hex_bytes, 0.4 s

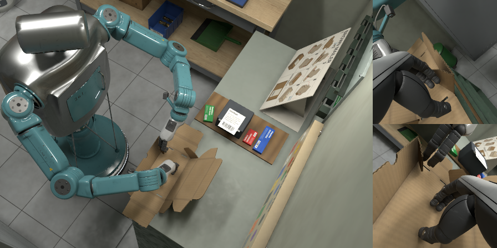R 23 1341 474, 3 100 -4, 62 1 78, 46, tips 15 17 124, 21 77 126, 4 77 125. L 28 1314 612, 6 100 -2, 49 -1 87, 40, tips 15 -19 125, 21 -73 126, 4 -75 126. Base. Camera 2209, 7 88 47, 100 -8 0

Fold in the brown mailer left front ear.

8008008008008008008278008008008008008008008008007B78256E380A8277EA9428008008007FF7F37FD800800800800800800
